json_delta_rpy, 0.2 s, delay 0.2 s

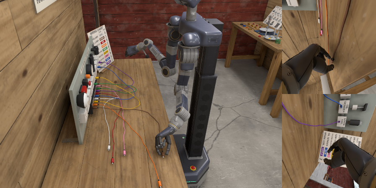R 423 -488 972, 32 -69 -64, 90 43 0, 13, tips 15 27 125, 15 66 125, 6 44 74, -10 41 66, -21 40 59. L 256 558 839, 4 77 -64, -100 5 0, 12, tips 15 -27 125, 15 -66 125, 6 -44 75, -10 -40 66, -21 -40 59. Base. Camera 424 1415 1733, -5 -85 -52, -100 6 0

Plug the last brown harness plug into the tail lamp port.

{"left": {"position": {"x": 0.1, "y": 0.9, "z": -0.9}}}
